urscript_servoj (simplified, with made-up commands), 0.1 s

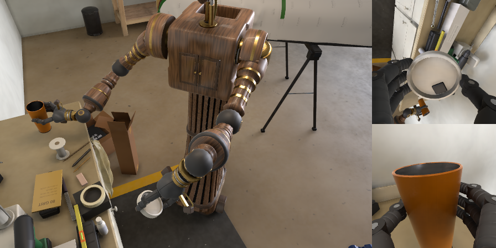R joints -12 46 80 128 65 19, 409 -777 168, 33 -94 3, -95 -33 2, 71, tips 0 -49 145, 23 42 146, 0 40 146, -23 39 146. L joints 67 -4 49 -150 95 -20, 759 72 377, 28 -54 -79, 76 -38 53, 78, tips 0 49 144, 23 -41 146, 0 -47 146, -23 -42 146. Torso joints 921. Camera 1135 326 1165, -66 -25 -70, -36 93 1
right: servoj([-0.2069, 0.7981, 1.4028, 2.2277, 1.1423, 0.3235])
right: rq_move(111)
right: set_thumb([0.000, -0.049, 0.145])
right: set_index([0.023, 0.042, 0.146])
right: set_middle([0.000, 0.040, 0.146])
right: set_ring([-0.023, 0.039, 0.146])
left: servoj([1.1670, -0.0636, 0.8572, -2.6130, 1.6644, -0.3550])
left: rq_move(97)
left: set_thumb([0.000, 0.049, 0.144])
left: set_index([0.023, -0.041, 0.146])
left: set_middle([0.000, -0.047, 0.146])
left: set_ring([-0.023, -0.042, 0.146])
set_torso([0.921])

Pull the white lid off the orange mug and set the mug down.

right: servoj([-0.1743, 0.7530, 1.3100, 2.2057, 1.1339, 0.3685])
right: rq_move(141)
right: set_thumb([0.000, -0.034, 0.145])
right: set_index([0.023, 0.034, 0.145])
right: set_middle([0.000, 0.033, 0.145])
right: set_ring([-0.023, 0.032, 0.146])
left: servoj([1.1681, -0.0628, 0.8574, -2.6120, 1.6642, -0.3544])
left: rq_move(127)
left: set_thumb([0.000, -0.002, 0.128])
left: set_index([0.023, -0.012, 0.140])
left: set_middle([0.000, -0.016, 0.141])
left: set_ring([-0.023, -0.012, 0.140])
